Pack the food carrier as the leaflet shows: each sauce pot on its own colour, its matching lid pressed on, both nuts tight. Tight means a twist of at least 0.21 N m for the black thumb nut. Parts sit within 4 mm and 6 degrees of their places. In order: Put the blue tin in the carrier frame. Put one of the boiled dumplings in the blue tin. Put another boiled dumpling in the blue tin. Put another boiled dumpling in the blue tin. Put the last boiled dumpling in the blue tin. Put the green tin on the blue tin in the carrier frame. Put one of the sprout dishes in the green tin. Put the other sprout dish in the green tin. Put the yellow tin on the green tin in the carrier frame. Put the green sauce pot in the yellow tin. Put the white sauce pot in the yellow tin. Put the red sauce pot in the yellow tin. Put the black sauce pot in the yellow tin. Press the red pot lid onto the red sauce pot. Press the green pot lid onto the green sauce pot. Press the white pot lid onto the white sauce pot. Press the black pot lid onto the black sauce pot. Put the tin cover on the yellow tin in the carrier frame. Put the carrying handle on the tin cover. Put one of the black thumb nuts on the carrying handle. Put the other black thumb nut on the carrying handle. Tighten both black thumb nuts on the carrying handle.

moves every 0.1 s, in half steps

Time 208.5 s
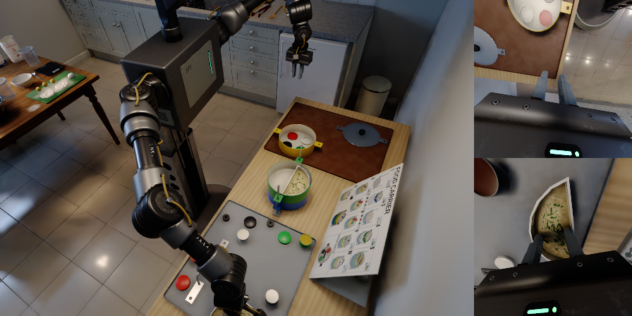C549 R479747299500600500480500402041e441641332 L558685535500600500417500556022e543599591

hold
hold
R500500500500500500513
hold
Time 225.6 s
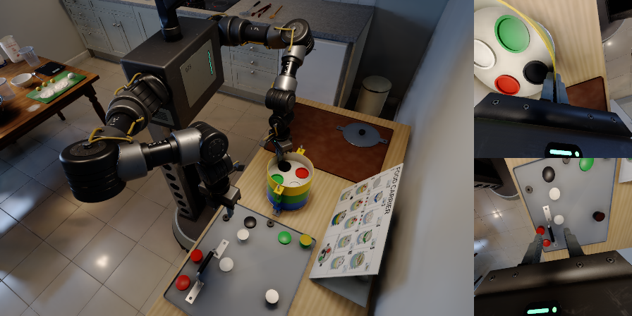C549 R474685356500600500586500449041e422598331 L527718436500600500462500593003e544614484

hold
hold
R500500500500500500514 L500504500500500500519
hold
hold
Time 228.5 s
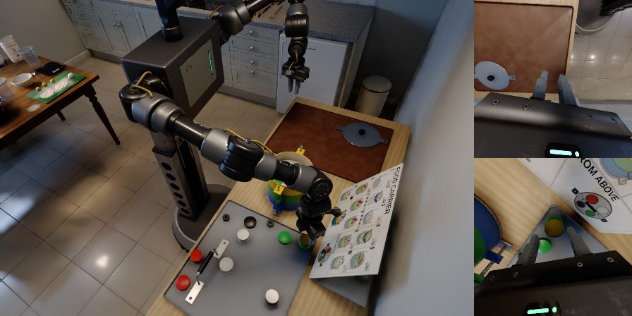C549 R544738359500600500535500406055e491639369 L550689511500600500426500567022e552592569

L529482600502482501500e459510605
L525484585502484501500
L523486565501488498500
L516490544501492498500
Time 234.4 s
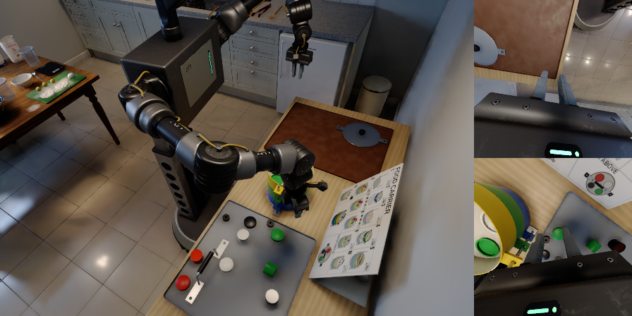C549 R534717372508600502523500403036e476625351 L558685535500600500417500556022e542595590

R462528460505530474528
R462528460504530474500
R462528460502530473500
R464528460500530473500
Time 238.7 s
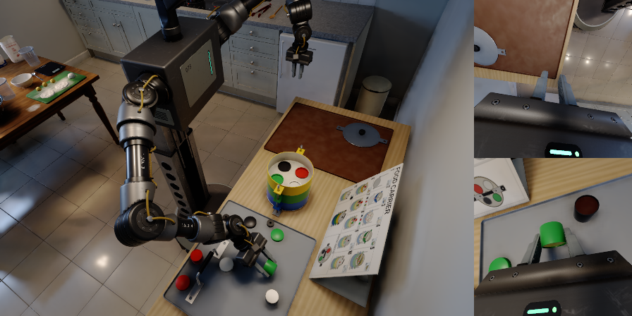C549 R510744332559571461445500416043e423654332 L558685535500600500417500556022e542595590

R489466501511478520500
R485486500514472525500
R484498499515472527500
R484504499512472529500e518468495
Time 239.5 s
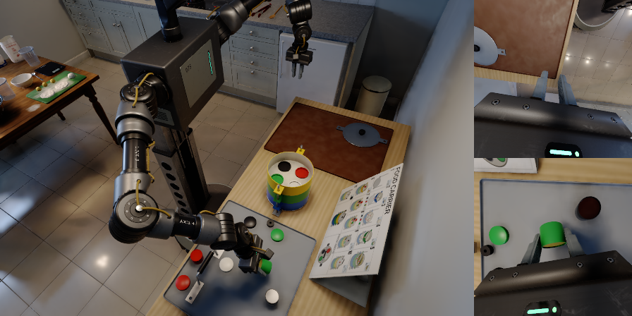C549 R505741332541591490477500403043e427641329 L558685535500600500417500556022e542595590

R482502497504472530500
R482502497504472530500
R483500495502472530500
R481500494499472531500
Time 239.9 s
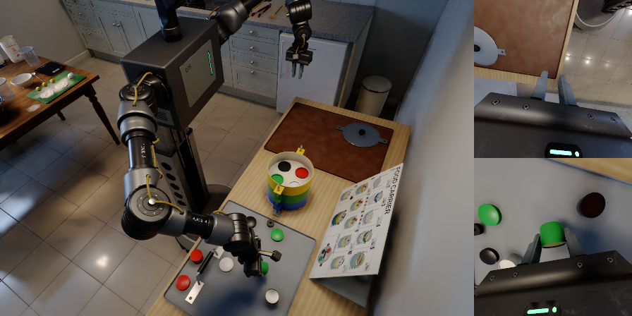C549 R500741332520598500498500400043e435638330 L558685535500600500417500556022e542595590

R483500495497470530500
R481500494497470530500
R481500494495472530500
R481498492493472529500
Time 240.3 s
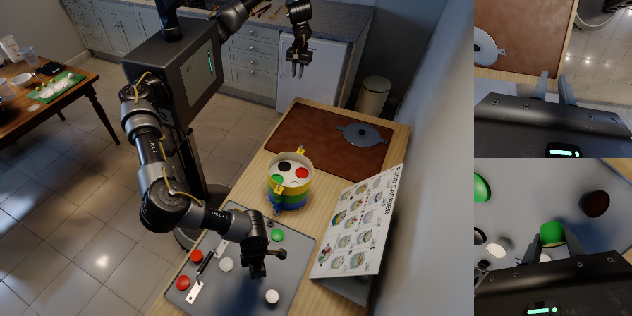C549 R497741330500600500518500402043e447636334 L558685535500600500417500556022e542595590

R481498492492472529500
R482498491492470529500
R482498491490472528500
R483498489488472528500
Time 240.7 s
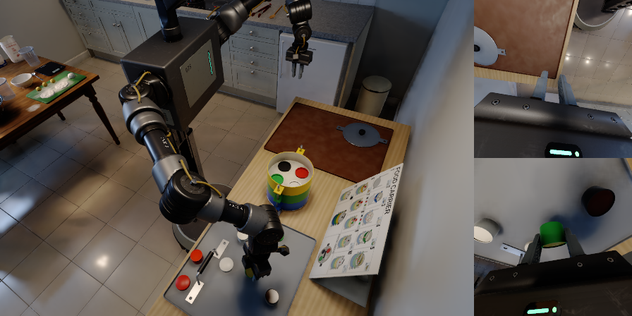C549 R493741329483598494535500406043e458636339 L558685535500600500417500556022e542595590

R483496489486472527500
R483496489486472527500
R484496489484470527500
R484496489482470524500
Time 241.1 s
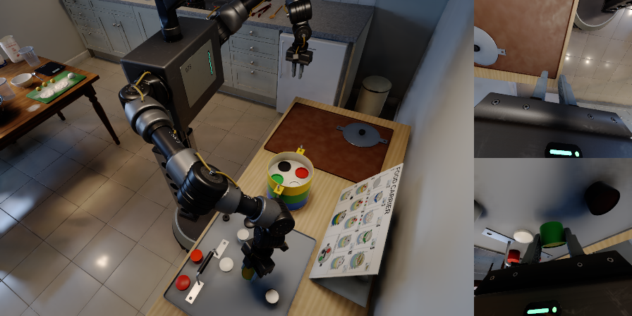C549 R490740326466592478555500417043e468637345 L558685535500600500417500556022e542595590

R485496487482472524500
R485496487481472523500
R485498487479472523500
R489506488480474519500
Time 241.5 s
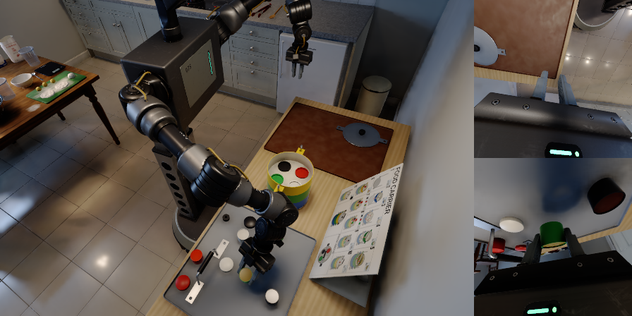C549 R487740324459581459571500429043e475639351 L558685535500600500417500556022e542595590

R490522491485480514500
R493530494489486509500
R497526497
R501516498
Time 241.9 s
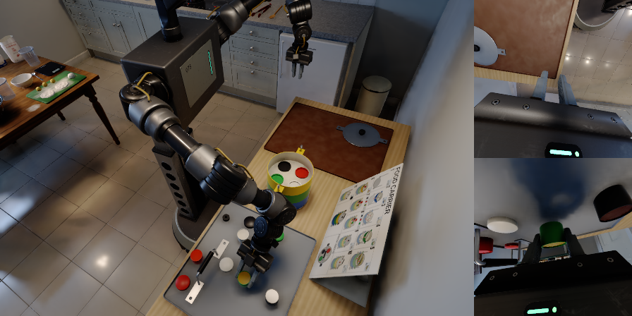C549 R486744322458574448578500437043e479645356 L558685535500600500417500556022e542595590

hold
hold
hold
R499506502
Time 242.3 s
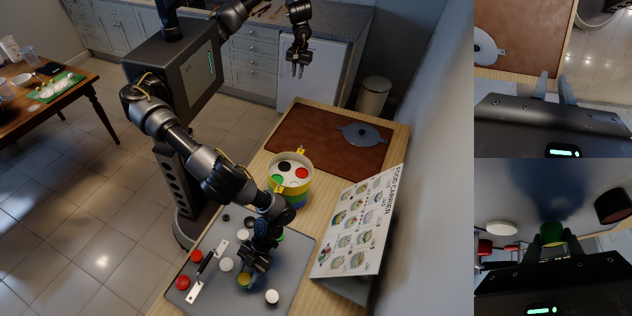C549 R486745322458574448578500437043e479646356 L558685535500600500417500556022e542595590

R499514502499500502500
R500520500
R502522501498498501500
R502518501498498501500
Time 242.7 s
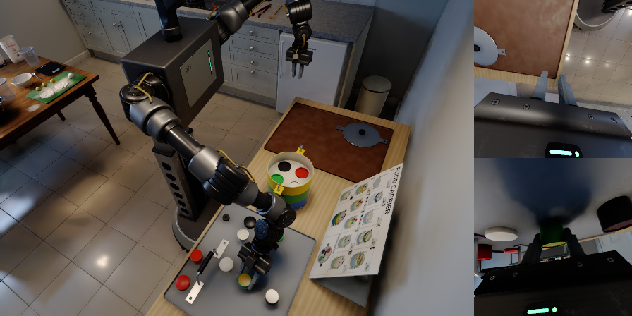C549 R486749322457573447578500437043e480649358 L558685535500600500417500556022e542595590

R501514502498500501500
R500506500e497514503
hold
hold
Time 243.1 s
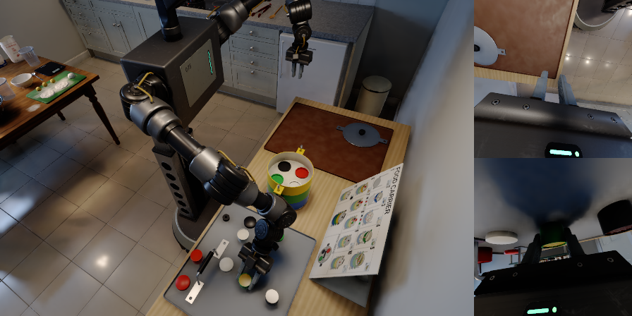C549 R486750322457573446578499437043e480652360 L558685535500600500417500556022e542595590

hold
R498502499502500501515
hold
hold
hold
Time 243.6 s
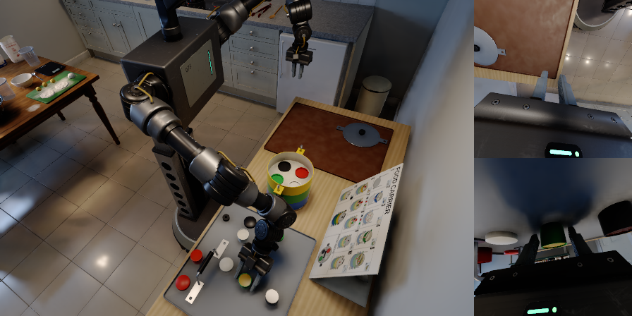C549 R486751322457573447578500437058e479652360 L558685535500600500417500556022e542595590

R500500500502502499500
R499500502509504492500
R499500502515506486500
R499500502523510480500
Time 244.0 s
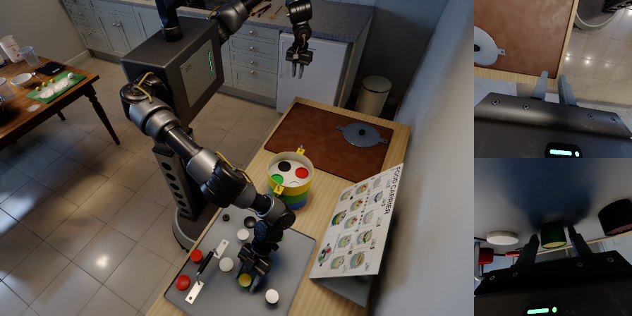C549 R486751323459577452576500435058e477650356 L558685535500600500417500556022e542595590

R499500502528512475500
R501498502529514473500e426474434
R501498502529514473500
R501498502527514472500
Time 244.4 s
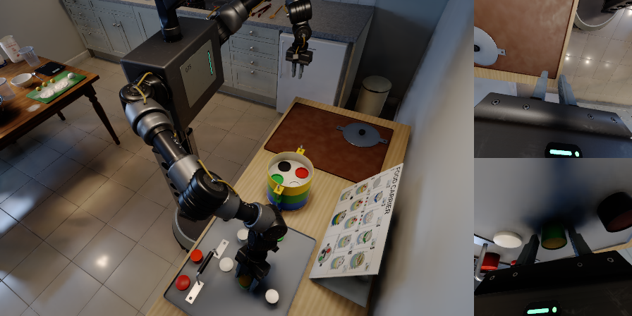C549 R486751323470591471570500429058e464644344 L558685535500600500417500556022e542596590

R503496503527514471500
R503496505527514471500
R501496502526514470500
R501496502523512471500
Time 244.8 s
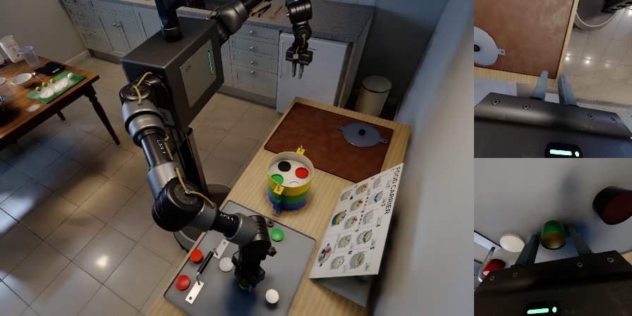C549 R487750324488599490563500422058e449641335 L558685535500600500417500556022e542595590

R502498501518510476500
R502498501513506483500
R502498501507504490500
hold
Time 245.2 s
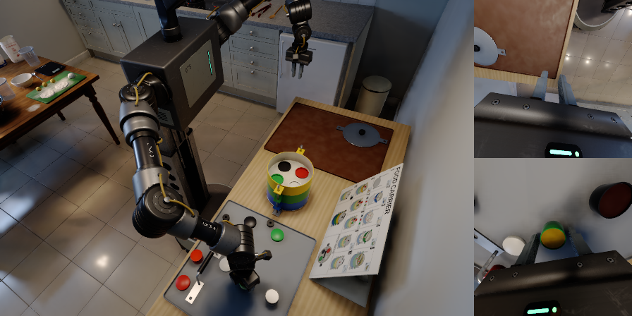C549 R487749324500600500559500419058e440641332 L557685535500600500417500556022e542595590

hold
hold
hold
R500500500500500500460
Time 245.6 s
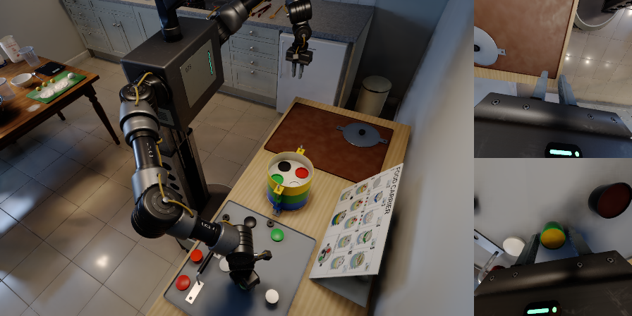C549 R487749324500600500559499419058e440641332 L558685535500600500417500556022e542595590

R500500500500500500460
R500500500500500500460
R500500500500500500460
R500500500500500500490
R500500500500500500490
R499494502500500500490
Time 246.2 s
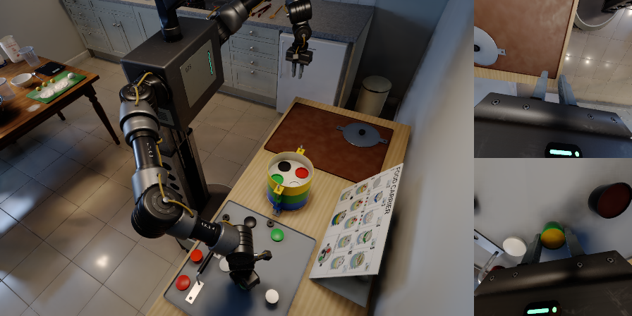C549 R487749324500600500559499419043e440641332 L558685535500600500417500556022e542595590

R499482504
R506462516500502500500
R515446536500504500500
R524434559499506502500
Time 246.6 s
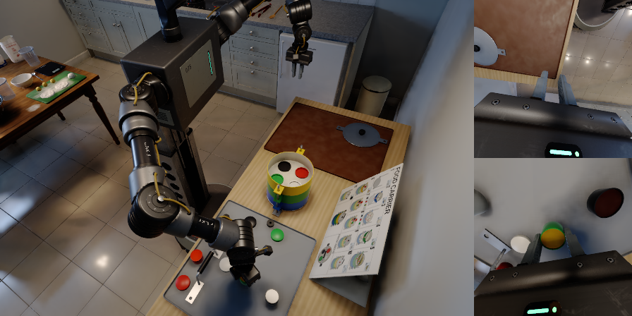C549 R488743327501600500558499418043e438637331 L558685535500600500417500556022e542595590

R531430580501508502500
R538428590502510501500
R537428594502510501500
R537428592500510500500
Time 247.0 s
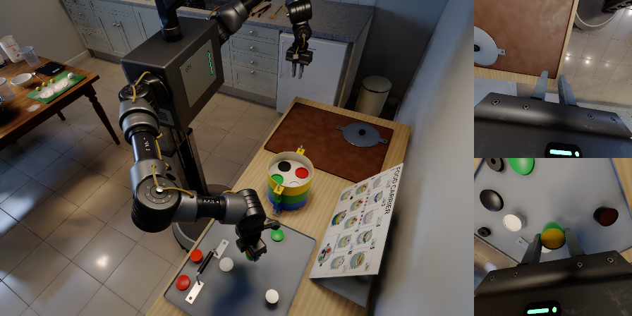C549 R495729344500600500552500415043e442631332 L558685535500600500417500556022e542595590

R537428592500510500500e551462517 Le501500498
R539430595500512500500e560450524
R537430594501512502500e566436530
R537428592501510502500e566428536
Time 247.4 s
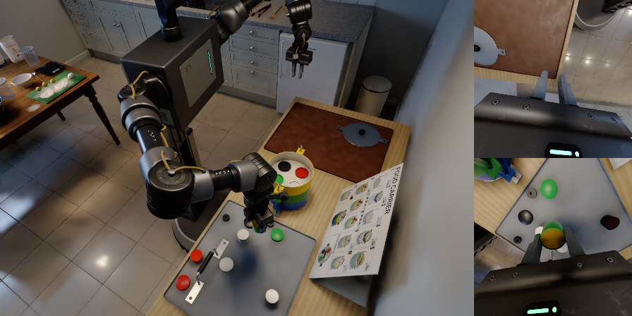C549 R501717360501600499546499411043e453622336 L558685535500600500417500556022e542595590

R537428592501510502500e567432543
R535430594500510500500e563432548
R537430594500510500500e565432557
R538438597500510500500e565442561
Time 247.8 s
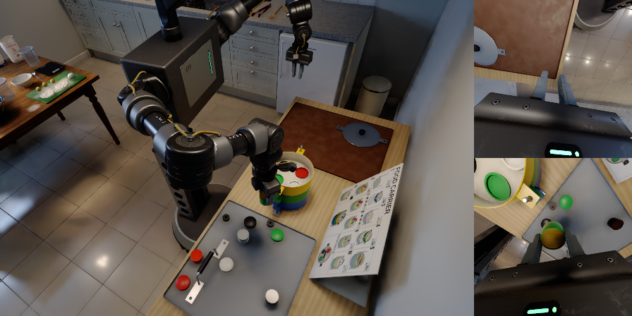C549 R510701380500600499539499408043e466608345 L558685535500600500417500556022e542595590

R542450604502512501500e568462566
R543468609502512501500e571476571
R544486607500512500500e572472582
R539496595500510500500e564480579
